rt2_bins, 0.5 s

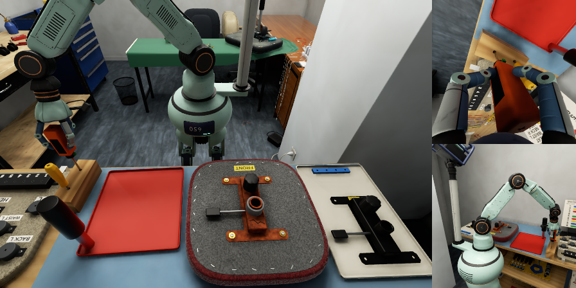R 345 -438 204, 27 -2 -96, 96 -2 27, 39, tips 0 -24 145, 23 12 146, -29 16 146. Base. Camera 864 54 679, -73 3 -68, 2 100 1

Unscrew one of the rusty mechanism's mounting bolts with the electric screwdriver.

0 126 197 158 128 129 166 211 128 128 128 128 128 128 128 128 128 128 128 128
